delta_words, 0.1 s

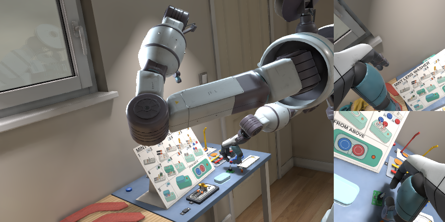R 243 695 1496, -3 100 4, -61 -4 79, 11, tips 24 36 133, 26 80 135, 8 54 93. L -33 180 1259, 0 100 0, 73 0 -68, 119, tips 22 14 152, 30 -130 154, 6 -130 154. Base. Camera 740, -3 24 97, 99 14 0

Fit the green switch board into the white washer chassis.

R left 8 down 15 near 4 tipaway 0 close 1t500500500i500499500m500500500 L right 0 B500500500
